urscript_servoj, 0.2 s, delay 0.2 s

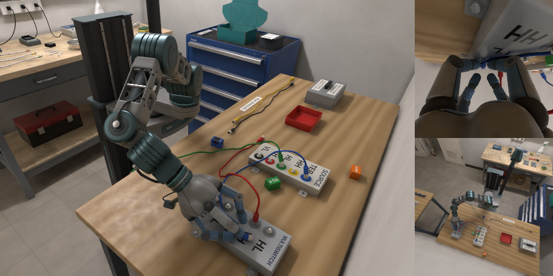R joints -10 76 46 86 -59 26 -93, 642 -263 60, 72 27 -64, 18 82 54, 28, tips 0 -23 157, 23 0 157, 0 24 157, -23 0 158. Torso joints 583. Base. Camera 817 -604 583, -49 64 -58, 78 62 2
servoj([-0.1735, 1.3254, 0.8079, 1.4978, -1.0230, 0.4607, -1.6283])
rq_move(211)
set_thumb([0.000, -0.023, 0.157])
set_index([0.023, 0.000, 0.157])
set_middle([0.000, 0.024, 0.157])
set_ring([-0.023, 0.000, 0.158])
set_torso([0.583])
set_base([0.000, 0.000, 0.0000])

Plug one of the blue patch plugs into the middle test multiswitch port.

servoj([-0.1676, 1.3127, 0.8138, 1.4872, -1.0260, 0.4643, -1.6246])
rq_move(204)
set_thumb([0.000, -0.025, 0.157])
set_index([0.026, 0.000, 0.157])
set_middle([0.000, 0.026, 0.157])
set_ring([-0.026, 0.000, 0.158])
set_base([0.000, 0.000, 0.0004])
